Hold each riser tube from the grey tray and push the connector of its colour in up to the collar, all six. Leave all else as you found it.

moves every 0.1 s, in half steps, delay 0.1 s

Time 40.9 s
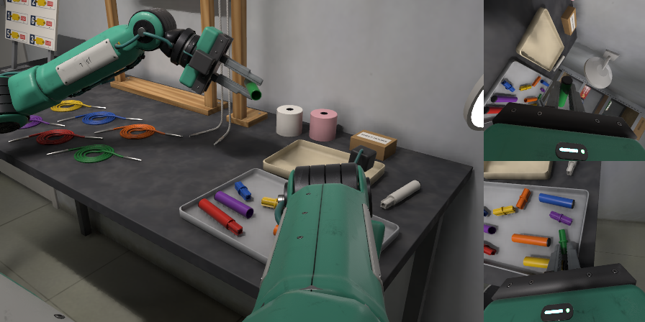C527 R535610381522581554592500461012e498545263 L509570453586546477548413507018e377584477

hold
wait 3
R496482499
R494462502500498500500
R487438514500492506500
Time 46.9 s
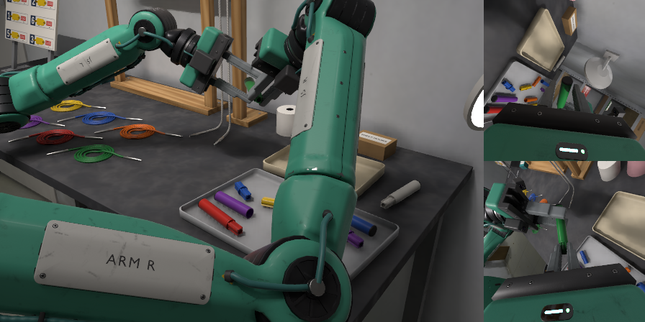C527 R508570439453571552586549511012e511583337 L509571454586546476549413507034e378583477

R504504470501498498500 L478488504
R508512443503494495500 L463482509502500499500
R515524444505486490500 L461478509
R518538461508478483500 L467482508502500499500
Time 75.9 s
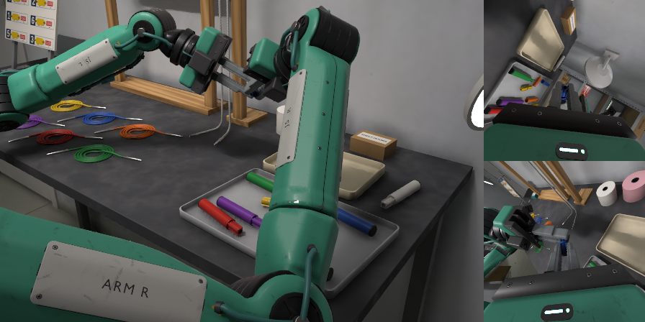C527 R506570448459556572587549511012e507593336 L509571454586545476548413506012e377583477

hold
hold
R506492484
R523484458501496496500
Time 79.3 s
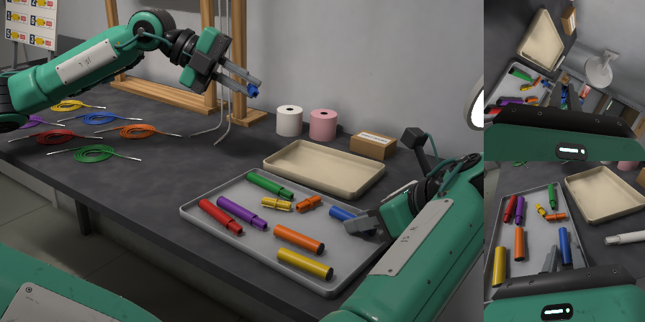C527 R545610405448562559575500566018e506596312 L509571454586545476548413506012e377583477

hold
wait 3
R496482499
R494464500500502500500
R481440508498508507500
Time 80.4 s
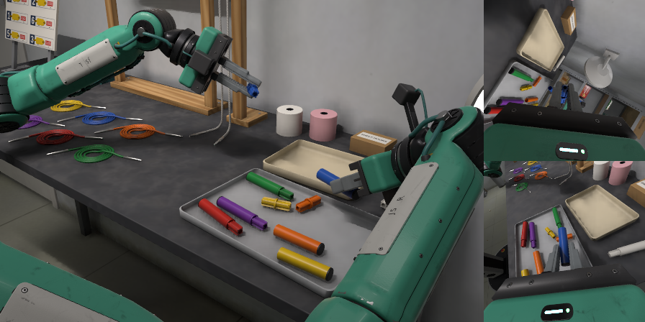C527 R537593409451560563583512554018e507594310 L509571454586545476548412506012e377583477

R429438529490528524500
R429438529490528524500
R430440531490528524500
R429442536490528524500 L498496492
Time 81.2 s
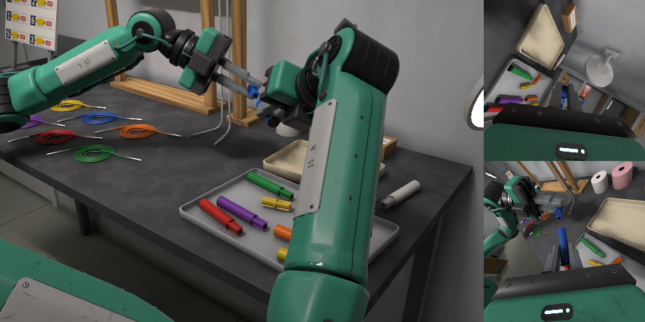C527 R510570425458555573587546515018e507593312 L509571451586545476548413506012e378583477

hold
R498498499
hold
hold
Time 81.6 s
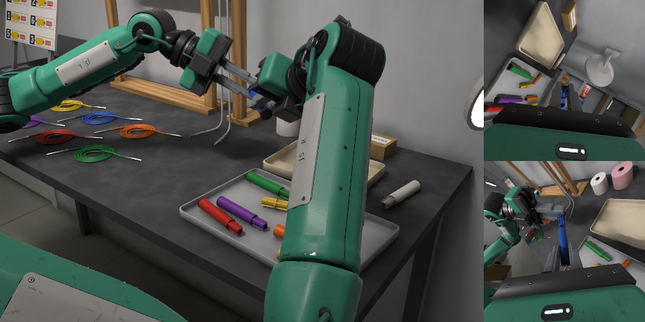C527 R509569427460554574587549511018e508593315 L509570450586545476548413506012e378583476

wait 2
L496496495498500501500
L497496490
L499496488498500501500
L500498485
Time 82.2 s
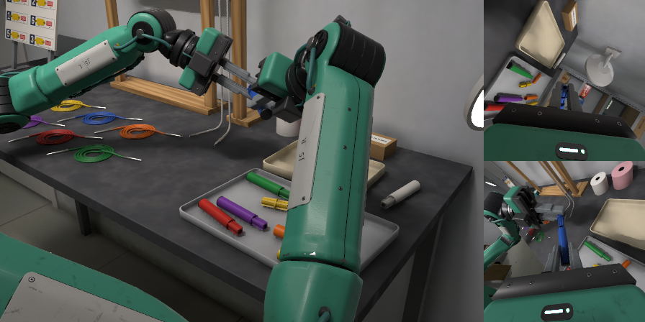C527 R509569427460554574587549511018e508593315 L509570450586546476548413507012e378583476

L500498485
L500498485
L497496490
L496496495
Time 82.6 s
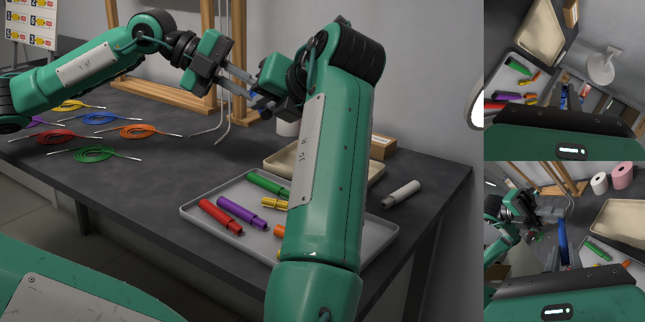C527 R509569427460554574587549511018e508593315 L510570447586546476549413507012e379584475

hold
hold
L499498488
L501498475
L502498466
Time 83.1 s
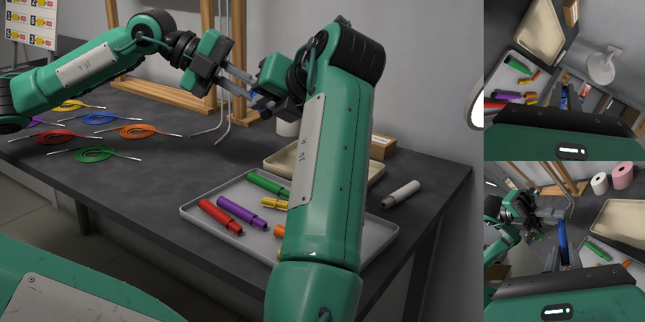C527 R509569427460554574587549511018e508593315 L510570445586546476549413507012e379584475

L501498462
L502498464
L502498464
L502498470
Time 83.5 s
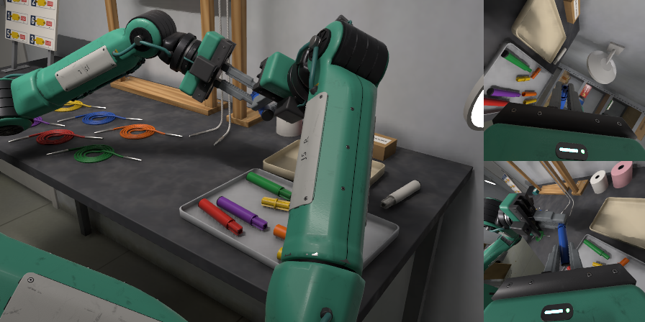C527 R510569426459555573587549511018e508592314 L511570441586546477548413508012e381584474

L500496477
L497496488
L496496501
L495498510
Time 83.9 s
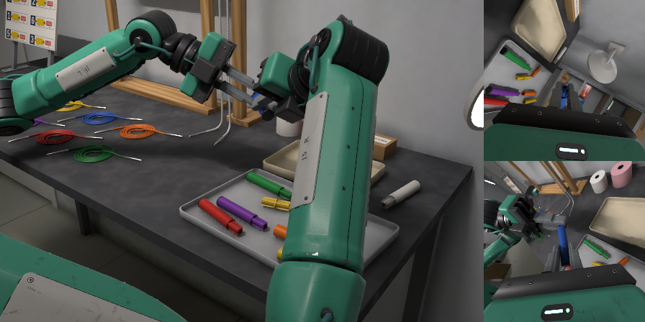C527 R510569426459555573587549511018e508592314 L511570440586546477549413508012e381584473

L494498514
L495496512
hold
hold
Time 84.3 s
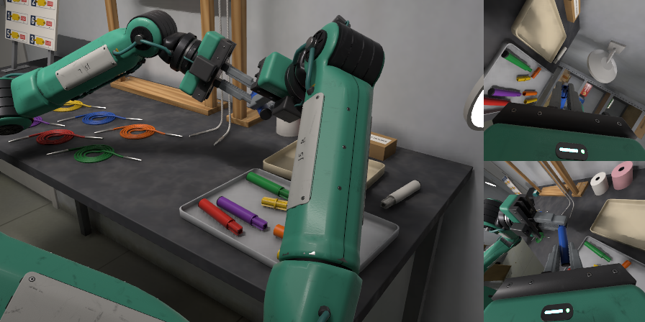C527 R509569428460554574587549511018e508593315 L510570442585546475549413507012e380583474

hold
hold
L496498501
L497498497500500500522
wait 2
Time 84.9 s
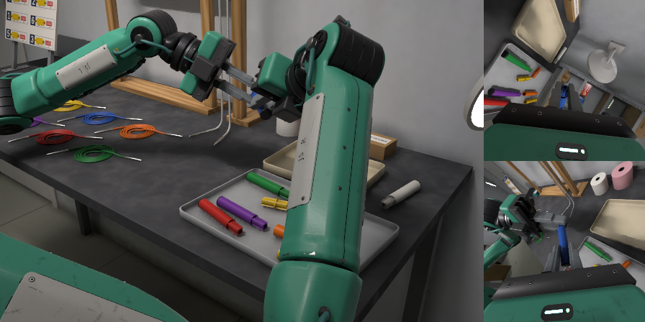C527 R509569428460554574587549511018e508593315 L510570442585546475549413507024e381583474

L498498499
R498498494 L492496502
R505500467 L469484524e481504514
R517508439501496496500 L447474547502498499500e462504528
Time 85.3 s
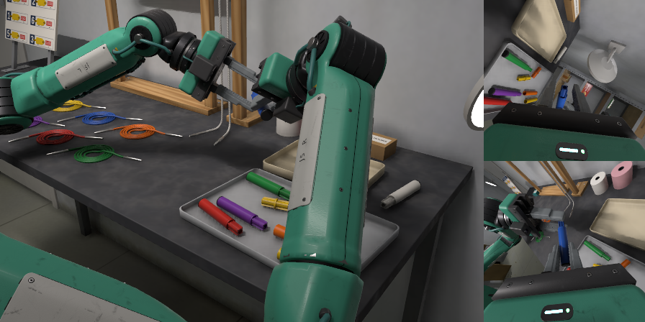C527 R509570426460554574587549511018e508593315 L510570442585546475549413507034e380583474

R536524431504490486500 L452478562
R555542440508484477500 L473490562
R568554455509482472500 L491498540
R573560466510480472500
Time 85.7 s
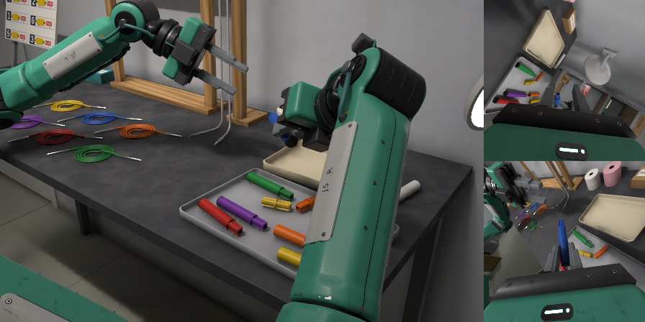C527 R519576413460556573590537521018e506593302 L502567455586546477549413507034e373583480

R574560468510482470500
R572560468508482471500 L496496499
R566566470508482471500
R560570476509482472500
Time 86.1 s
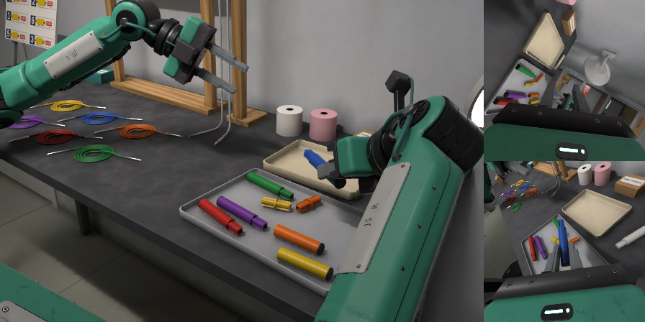C527 R535590406462559571592516536018e504594299 L502566455586546476549413507034e372583481

R541570484508486477500
R520566490505490482500
R505552496e488522503
R498536501501498496500e492518507
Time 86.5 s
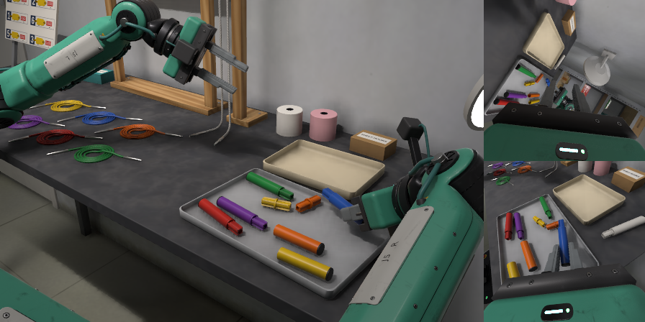C527 R543605402464561570589501546018e502597299 L502567455586546476549413507034e372583481

R496522501e495512506
R498510499500500500510
R498502499500500500508 L498498499
hold
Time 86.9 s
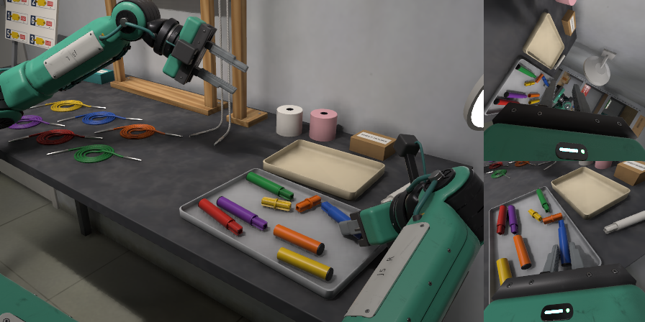C527 R543610402464561570589500546027e501600299 L502567455586546476549413507034e372583481

hold
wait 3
R498480499
R496462499
R490448503499490498500
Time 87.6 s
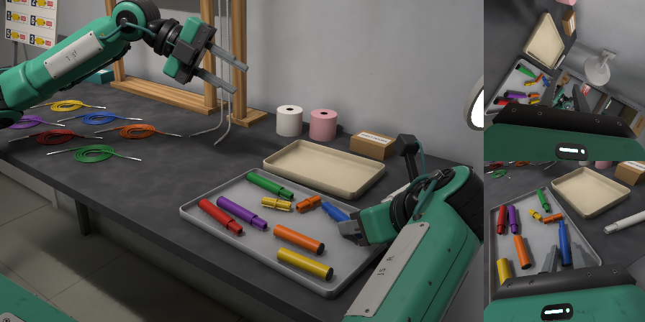C527 R543609403464561570589500546026e501600299 L502567455586546476549413507034e372583481

R481444508499478498497
R468456518499470498500
R454474526499468498500
R446488528498468499500
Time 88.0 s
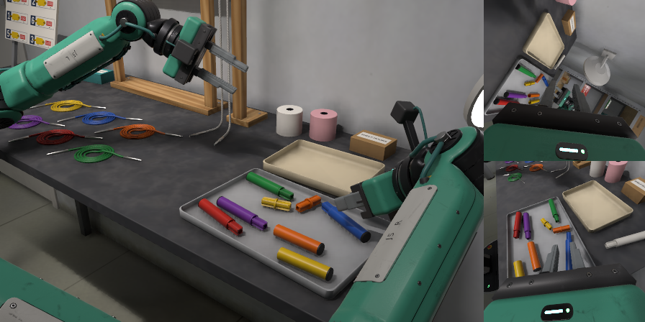C527 R540599404455562564582499558023e505596305 L502567455586546476549413507034e372583481

R446494530498466499500
R446498530499466498500
R444500531499466498500e510488547
R446502530499468498500e512480540
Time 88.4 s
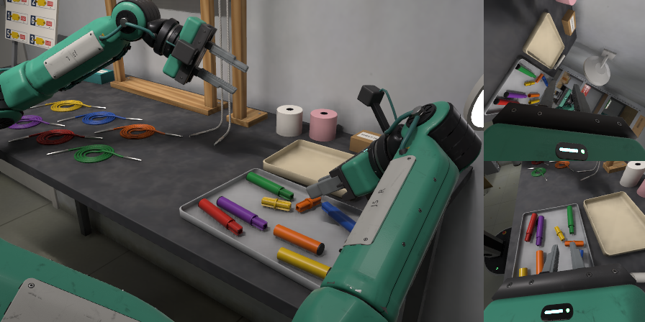C527 R529597411441563551565499576023e507595315 L502567455586546476549413507034e372583481

R450504529499468498500e513476538
R459518523498470501500e511478536
R469526515498472501500e507482531
R483518507499484498500
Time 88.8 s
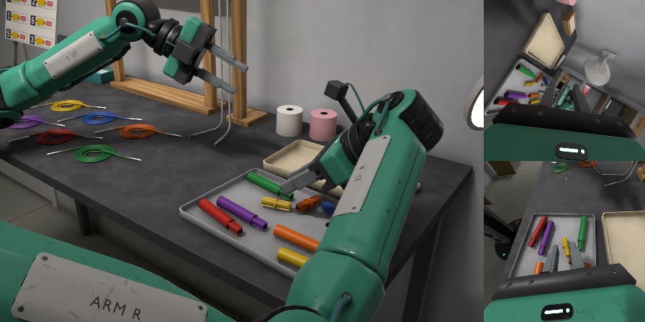C527 R519600417431564535545500589023e509591322 L502567455586546476549413507034e372583481

hold
hold
R498496499500500500500
hold
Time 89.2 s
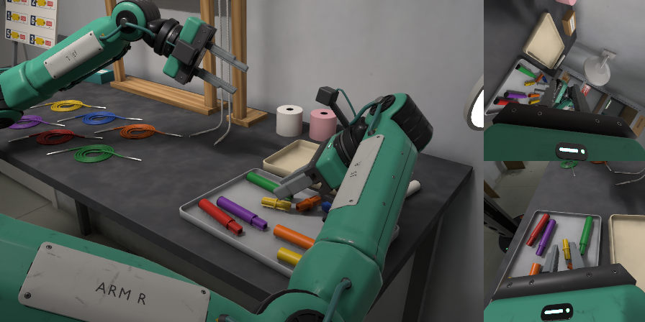C527 R517602418429564529538500592023e510589324 L502567455586546476549413507034e372583481

hold
hold
R500510500
R502522499
R502528499
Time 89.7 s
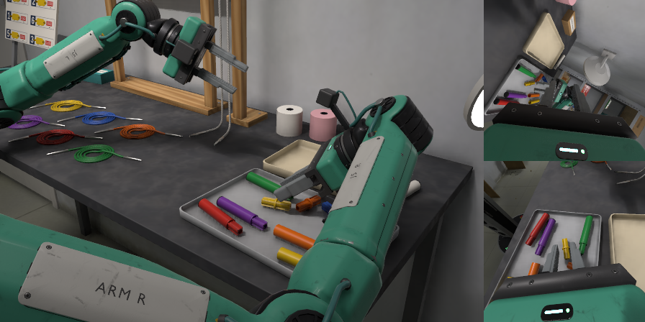C527 R517604418429564529538500592023e510590324 L502567455586546476549413507034e372583481

R500526500
R498520501
R496512501
hold
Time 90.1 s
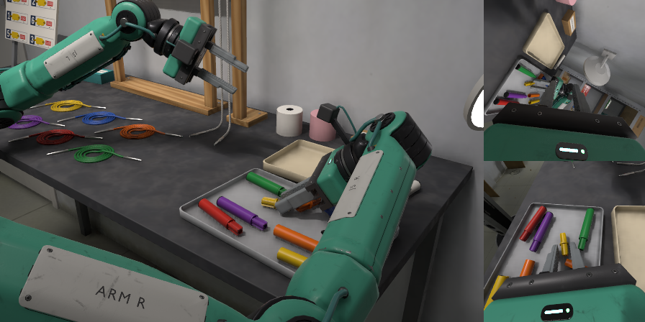C527 R518609418429564529538500592023e509592324 L502567455586546476549413507034e372583481

hold
R498498499500500500477
hold
hold
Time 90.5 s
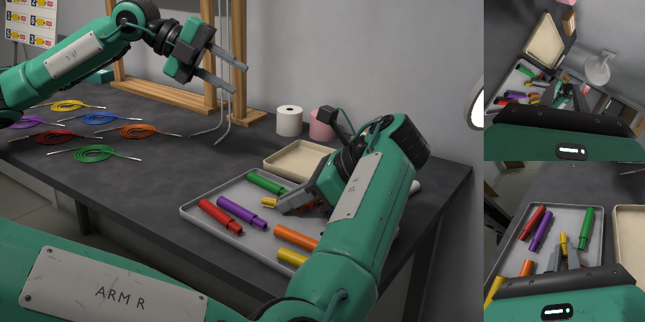C527 R517610418429564529538500592012e509592324 L502567455586546476549413507034e372583481

hold
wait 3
R498482499
R498464501500502500500
R496450507497510505500
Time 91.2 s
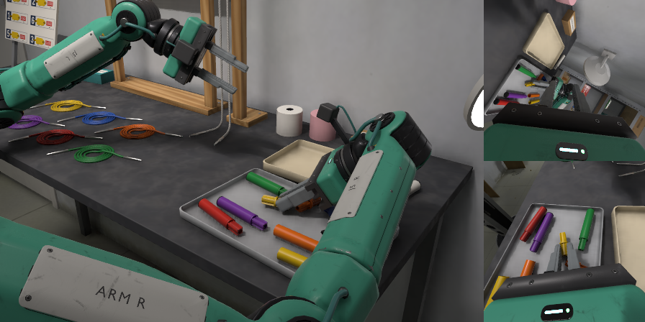C527 R518608418429564529538500592012e509592324 L502567455586546476549413507034e372583481

R490446515494520508500
R487448520493526511500
R487452520491530513500
R488454524490532515500
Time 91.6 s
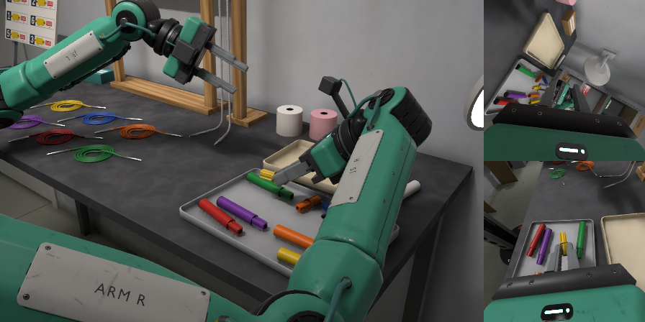C527 R516597421430561537552507585012e510589324 L502567455586546476549413507034e372583481

R487456527490532515500
R485456527489532514500
R485458527491532513500
R486458529491532513500
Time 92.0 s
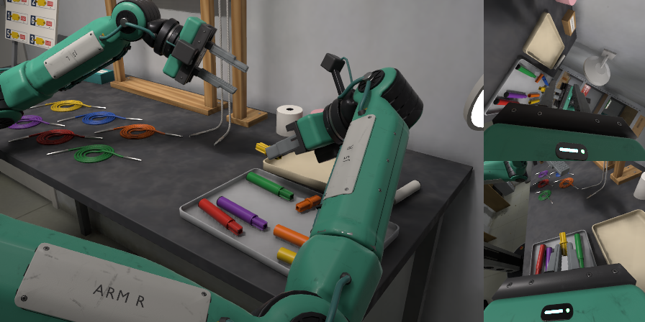C527 R514588427435558549569520569012e510588322 L502567455586546476549413507034e372583481

R484458530489532514500
R484458532489532514500
R484458532491532513500
R484460532491532513500
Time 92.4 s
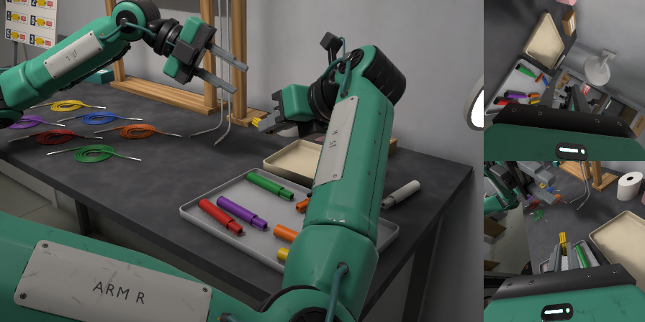C527 R511580434442556560581532549012e511586322 L502567455586546476549413507034e372583481

R484462532489532514500
R484462536489532514500
R484466538489530514500
R485476542491528511500
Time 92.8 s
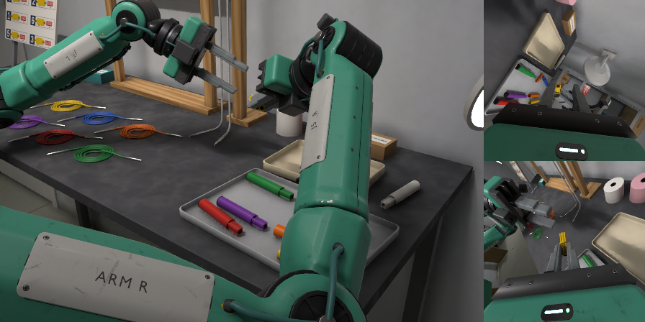C527 R508572442452556568586543526012e512584324 L502567455586546476549413507034e372583481

R487484541492524509500
R491490526497516505500
hold
hold
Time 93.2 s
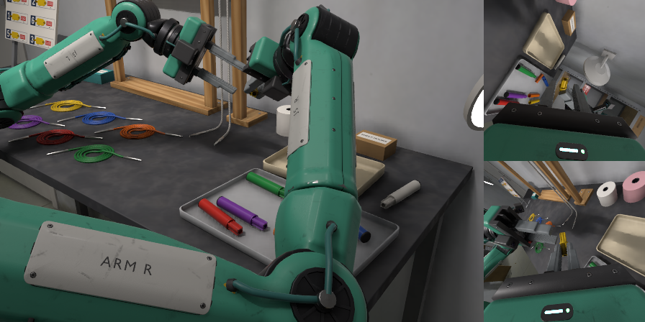C527 R506570449459556572587549511012e513582328 L502567455586546476549413507034e372583481

hold
hold
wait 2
L512506497501502498500
L526512495503502495500
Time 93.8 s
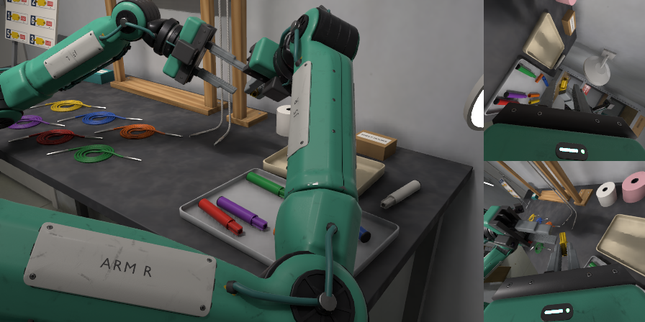C527 R506570448459556572587549511012e512582328 L502567455586546476548413506034e372583481

L529516492
L523512493
L513506496
L507502496
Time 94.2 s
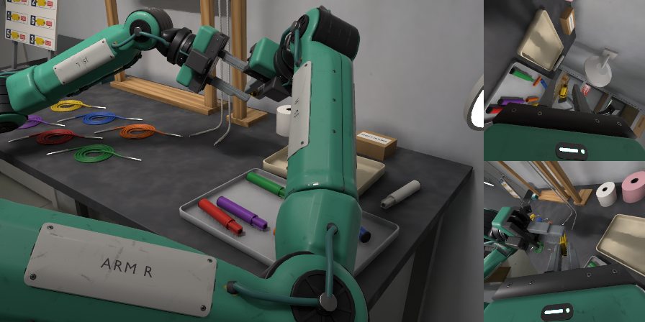C527 R507570448459556572587549511012e512582328 L508570454586545476547412505034e376584478

hold
hold
L496496499500500500466
hold
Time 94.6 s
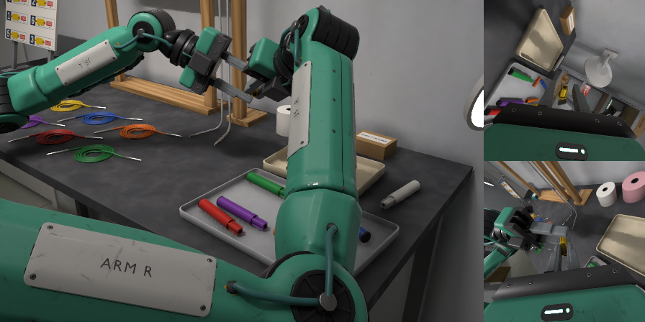C527 R506570448459556572587549511012e512582328 L509570454586545476547412505034e377584477

hold
L498498501
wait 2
R496498499500500500514
hold
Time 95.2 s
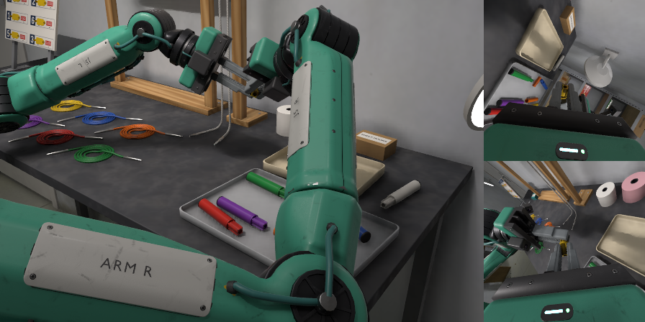C527 R507570448459556572587549511012e512582328 L509570454586545476547412505012e377584477

R498498501
hold
R504492484499496498500
R517482453501492496500
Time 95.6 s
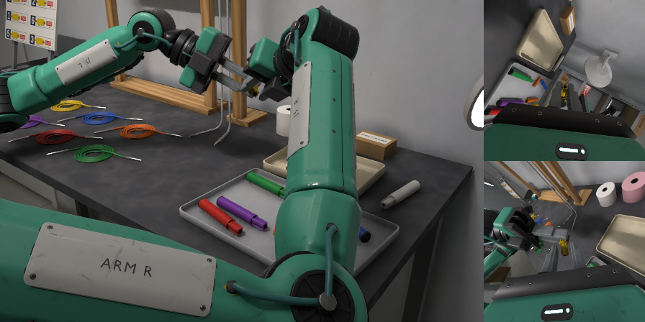C527 R507570449459556572587549511026e512582328 L509570454586545476547412505012e377584477

R525488428504486493500
R524510412507478488500
R519530409509472483500
R517540409509470481500
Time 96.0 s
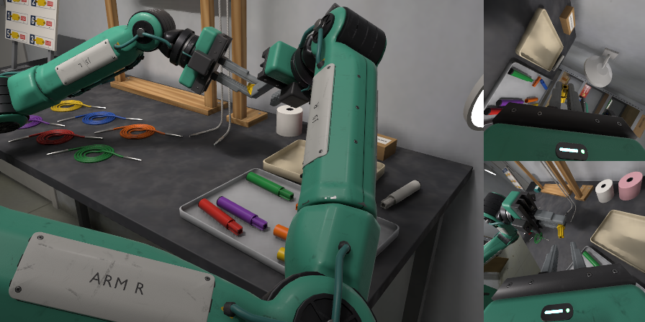C527 R511569435455556569588544521026e513581318 L509570453586545476547412505012e377584477

R515544410509468481503
R515544410509468481500
R515546410509470481500
R515546410509470483500
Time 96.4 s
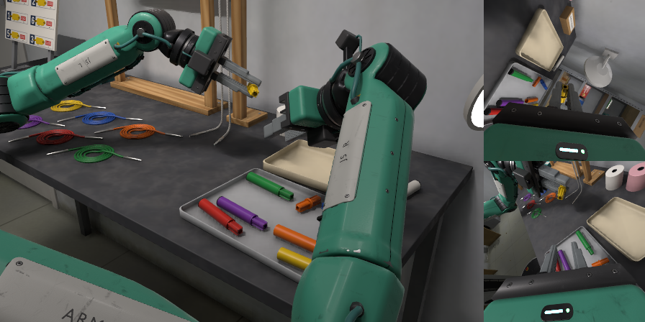C527 R515579415448558562585529544029e510582302 L509570454586545476547412505012e377584477

R517544409509468483500
R517544409507468481500
R515546410507470481500
R516548412509470481500
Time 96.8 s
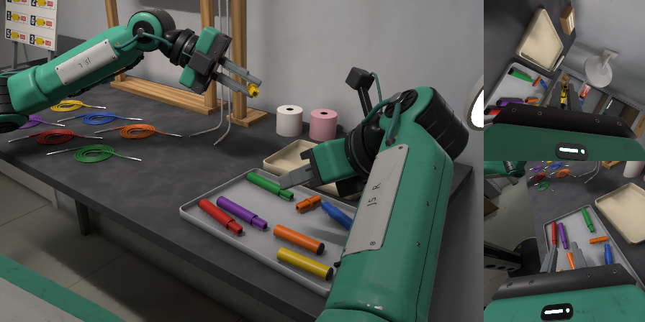C527 R519589396443562554576515564029e507580288 L509570454586545476547412505012e377584477

R513550423508472483500
R509552445506476486500
R504540470503482491500
R500518487501492496500
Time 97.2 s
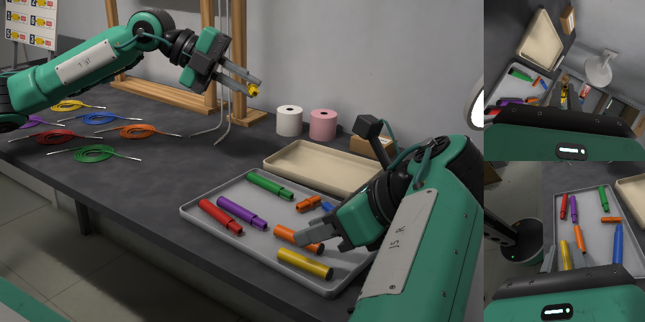C527 R523600380440565546562502578029e503576278 L509570454586545476547412505012e377584477

R498502499499498498500
hold
hold
R498498499
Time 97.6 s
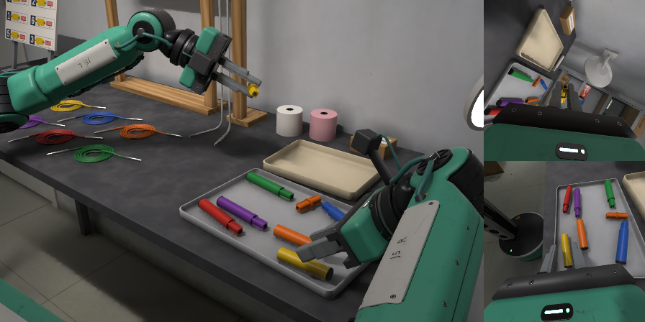C527 R523602379440566544559500581029e503577278 L509570454586545476547412505012e377584477

hold
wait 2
R498508501
R500520500
R500530500
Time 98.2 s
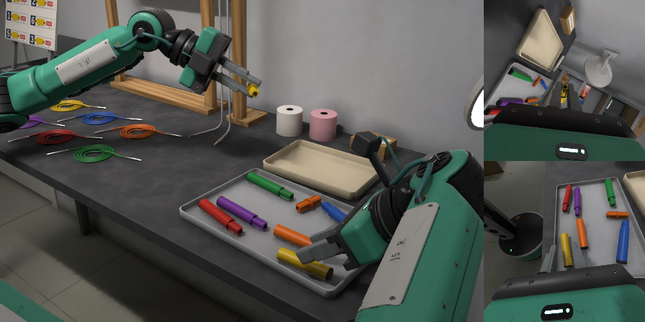C527 R523604379440566544559500581029e503577278 L509570454586545476547412505012e377584477

R500530500
R498522499
R498512499
hold
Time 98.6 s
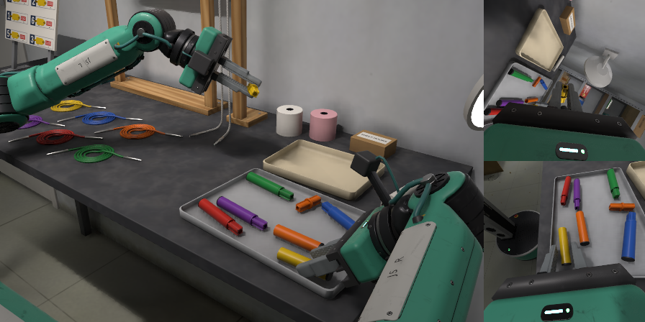C527 R523610378440566544559500581029e503579279 L509570454586545476547412505012e377584477

hold
R496498501502502499471
hold
hold
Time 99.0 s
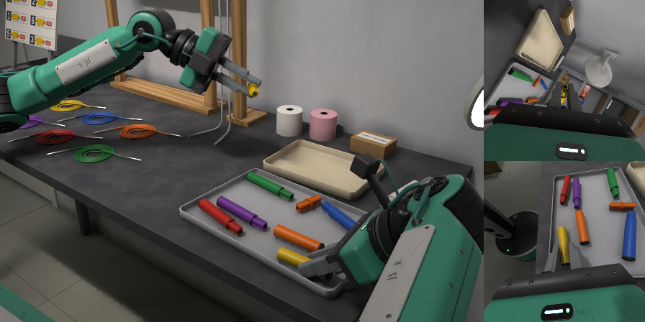C527 R523610379440566545560499580018e502579278 L509570454586545476547412505012e377584477

hold
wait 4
R498482499
R496464501498500501500
R493446512497508505500
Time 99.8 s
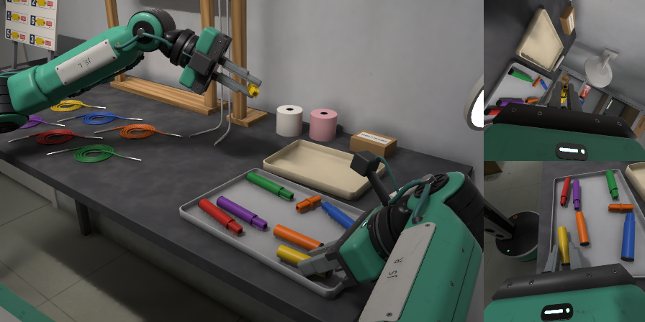C527 R523608379440566545560500580018e502579278 L509570454586545476547412505012e377584477

R489436526495518510500
R486434537491524513500
R483440547492526515500
R480448554492528517500
